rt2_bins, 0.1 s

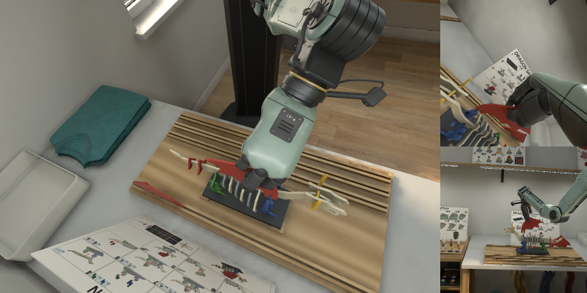R 751 25 264, -6 -34 -94, 94 -34 6, 0, tips 20 46 149, 31 64 150, 7 66 149, -14 52 67. Base. Camera 936 26 656, -52 -17 -84, -10 99 -14

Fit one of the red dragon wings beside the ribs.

0 128 128 128 125 128 126 255 128 128 128 128 128 128 128 128 128 128 128 128 128 128 128
